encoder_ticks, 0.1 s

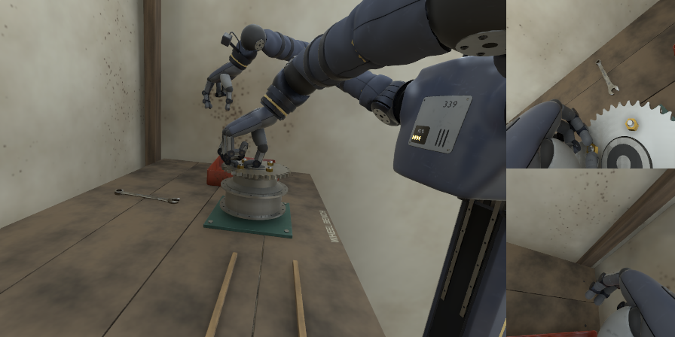R joints 132 49 -123 96 80 -80 79, 595 -337 241, 0 0 -100, 80 -60 0, 61, tips 15 9 124, 24 84 125, 6 85 125, -10 40 66, -21 39 59. L joints 101 21 -99 106 62 -74 81, 532 -11 115, 0 0 -100, -98 18 0, 2, tips 18 -34 107, 18 -59 108, 6 -44 74, -10 -40 66, -22 -39 59. Torso joints 640. Base. Camera 572 515 246, -12 -96 -23, -99 11 8
3546,2609,653,3135,2953,1135,2946,61,15,9,124,24,84,125,6,85,125,-10,40,66,-21,39,59,3197,2291,924,3259,2752,1205,2970,2,18,-34,107,18,-59,108,6,-44,74,-10,-40,66,-22,-39,59,640,0,0,2048

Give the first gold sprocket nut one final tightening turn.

3547,2609,653,3136,2953,1134,2946,60,15,9,124,23,85,125,6,85,125,-10,40,66,-21,39,60,3197,2291,924,3260,2752,1205,2971,0,18,-42,101,20,-49,102,6,-44,71,-10,-40,63,-21,-39,57,640,0,0,2048
